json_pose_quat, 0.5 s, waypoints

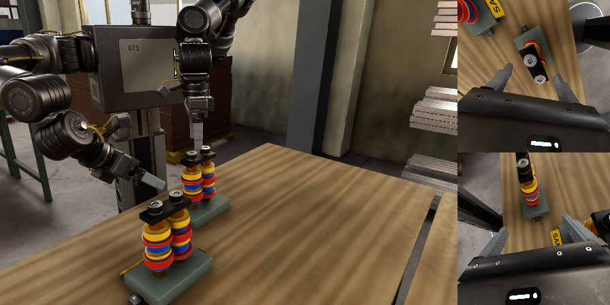R 518 -195 186, -22 71 -67, 96 29 0, 110. L 466 -25 231, 0 0 -100, -93 36 0, 83. Base. Camera 1176 -405 518, -76 52 -37, 56 83 2
{"right": {"position": [0.518, -0.195, 0.186], "rotation": [0.329, -0.543, -0.733, -0.244], "gripper": 0.110}, "left": {"position": [0.466, -0.025, 0.231], "rotation": [0.001, -0.566, 0.824, -0.002], "gripper": 0.083}, "base": [0.000, 0.000, 0.000]}

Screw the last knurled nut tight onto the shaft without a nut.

{"right": {"position": [0.518, -0.194, 0.187], "rotation": [0.328, -0.543, -0.734, -0.243]}, "left": {"position": [0.436, 0.075, 0.285], "rotation": [-0.001, -0.656, 0.755, 0.003], "gripper": 0.110}}
